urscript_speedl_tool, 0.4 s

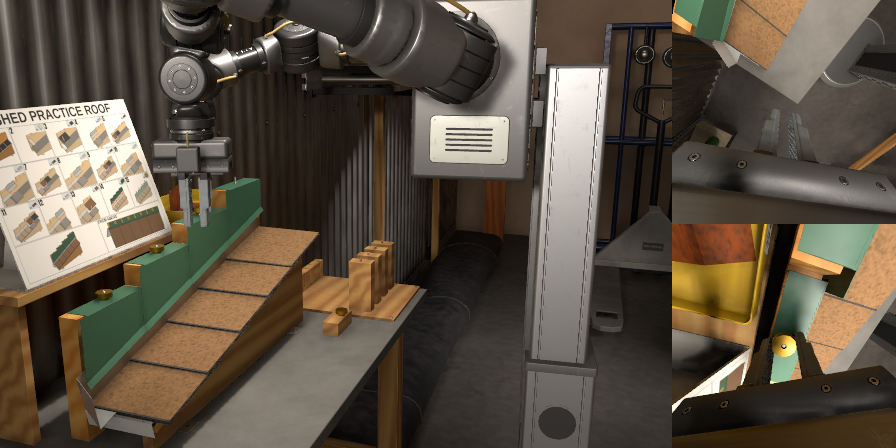R -304 321 1492, 0 100 0, 99 0 15, 29. L -214 238 1023, 0 100 0, 100 0 1, 14. Base. Camera 652, 0 24 97, 100 1 0

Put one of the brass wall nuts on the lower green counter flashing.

speedl(in_tool([-0.001, 0.001, 0.000, 0.00, 0.00, 1.11]), a=5) # right
rq_move(255) # right
speedl(in_tool([0.000, 0.000, 0.000, 0.00, 0.00, 0.00]), a=5) # left
rq_move(223) # left
set_base([0.000, 0.000, 0.000])
